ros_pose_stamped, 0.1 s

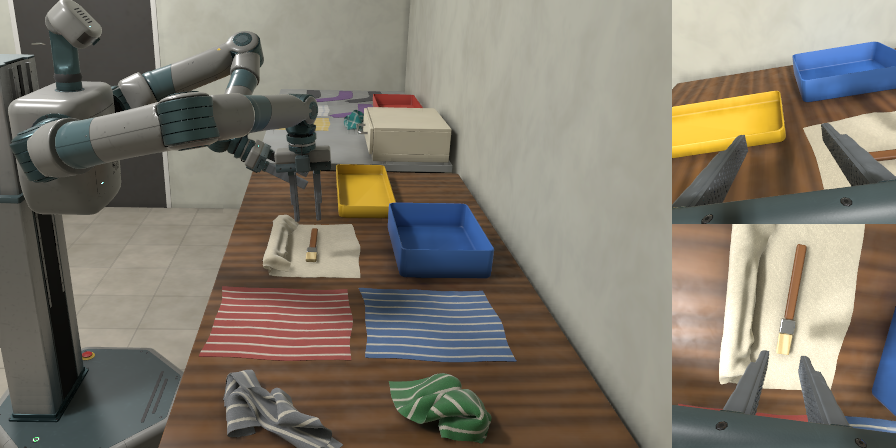R 654 -159 117, 8 0 -100, 100 0 8, 40. L 634 118 124, 90 -1 -44, -1 -100 0, 100. Base. Camera 689 -1604 676, 2 93 -37, 100 -1 2
right_pose: {position: {x: 0.6542, y: -0.1592, z: 0.1174}, orientation: {x: 0.708, y: 0.705, z: 0.029, w: 0.030}}
right_gripper: {position: 0.0404}
left_pose: {position: {x: 0.6343, y: 0.1179, z: 0.1238}, orientation: {x: 0.849, y: -0.004, z: 0.528, w: 0.003}}
left_gripper: {position: 0.0995}
base: {forward: 0.0000, left: 0.0000, turn_left: 0.000}

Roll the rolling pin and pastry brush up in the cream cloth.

right_pose: {position: {x: 0.6594, y: -0.1203, z: 0.1054}, orientation: {x: 0.709, y: 0.705, z: 0.014, w: 0.013}}
left_pose: {position: {x: 0.6475, y: 0.1612, z: 0.1291}, orientation: {x: 0.856, y: -0.003, z: 0.517, w: 0.004}}
base: {forward: -0.0001, left: 0.0000, turn_left: 0.000}
